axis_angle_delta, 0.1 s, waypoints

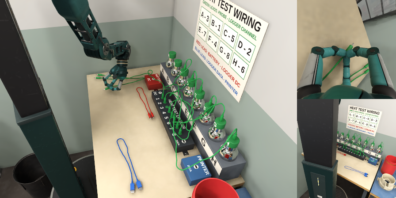R 255 210 31, -55 15 -82, -18 94 29, 2, tips 0 -10 136, 5 3 133, -10 6 136. Base. Camera -55 -745 797, 39 65 -65, 86 -51 1

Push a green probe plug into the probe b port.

position: 0.0 0.0 1.4; rotation: 0.07 0.11 -0.99 0.5; gripper: 0.0; thumb: 0.0 0.9 -0.6; index: -0.8 -0.4 -0.6; middle: 1.2 -0.7 -1.0
base: 0.0 0.0 0.0
